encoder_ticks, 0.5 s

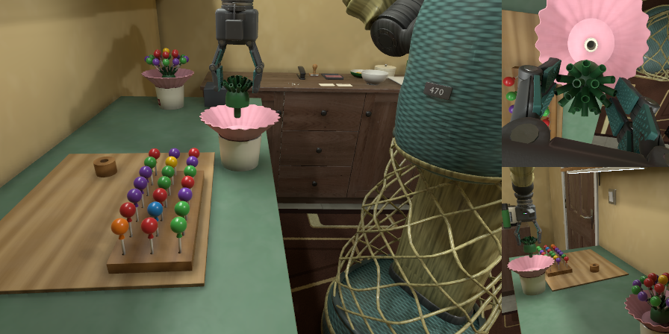R joints 146 46 38 125 -62 -67 3, 582 -229 219, 0 -1 -100, -80 60 0, 71. Torso joints 614. Camera 917 392 380, -46 -76 -46, -86 51 2
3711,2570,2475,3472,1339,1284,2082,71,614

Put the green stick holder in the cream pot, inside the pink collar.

3720,2614,2449,3506,1296,1276,2088,55,614
